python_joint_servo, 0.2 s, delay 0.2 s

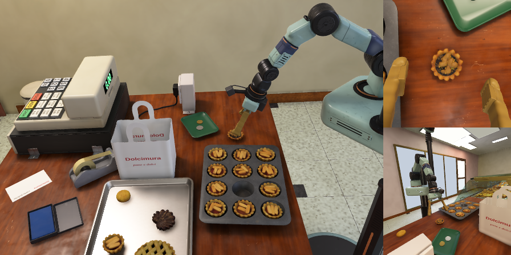R joints -47 49 97 -20 14 32, 344 282 72, 30 20 -93, 56 -83 0, 100. Torso joints 870. Camera -350 971 795, 65 -45 -60, -61 -79 -6
arm.servo_j([-0.826, 0.859, 1.698, -0.353, 0.241, 0.561])
arm.gripper.move(0.100)
torso.move(0.870)

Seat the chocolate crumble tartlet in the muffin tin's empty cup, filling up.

arm.servo_j([-0.815, 1.010, 1.543, -0.334, 0.243, 0.533])
arm.gripper.move(0.072)
